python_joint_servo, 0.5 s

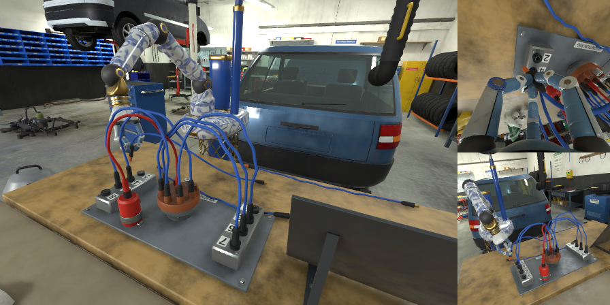R joints 20 43 26 89 -1 43 -74, 619 43 147, 16 28 -95, 29 90 32, 8, tips 0 -11 144, 12 4 145, -12 5 144. Torso joints 584. Base. Camera 1091 630 432, -84 -37 -39, -42 91 3
arm.servo_j([0.358, 0.747, 0.449, 1.545, -0.010, 0.747, -1.286])
arm.gripper.move(0.008)
arm.move_thumb(0.000, -0.011, 0.144)
arm.move_index(0.012, 0.004, 0.145)
arm.move_middle(-0.012, 0.005, 0.144)
torso.move(0.584)
base.move(0.000, 0.000, 0.000)

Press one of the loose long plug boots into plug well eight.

arm.servo_j([0.479, 0.988, 0.584, 1.171, 0.138, 0.950, -1.420])
arm.gripper.move(0.000)
arm.move_thumb(0.000, -0.005, 0.141)
arm.move_index(-0.004, -0.002, 0.135)
arm.move_middle(0.002, -0.002, 0.136)
